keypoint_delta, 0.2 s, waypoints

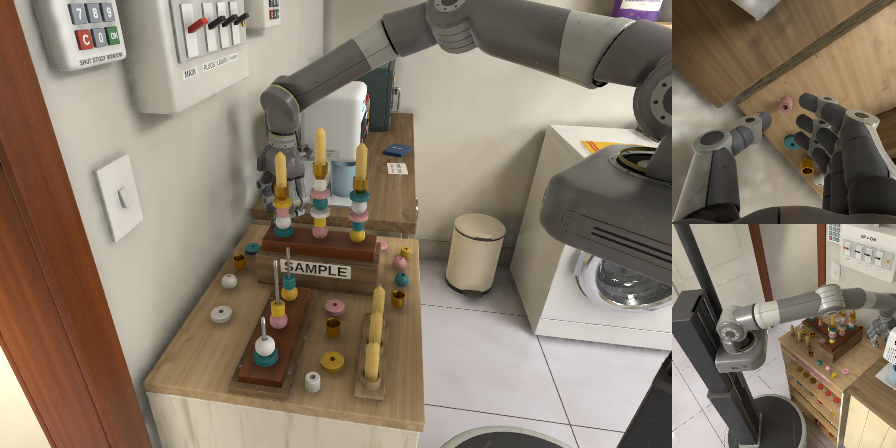R -139 489 954, -10 100 0, 71 7 -70, 33, tips 0 -29 175, 30 28 178, 0 27 178, -30 27 178. Base. Camera 564, 1 48 87, 100 -2 0

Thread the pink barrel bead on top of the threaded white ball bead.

R497512499502500500497501507t500500500i500500500m500499500r500499499
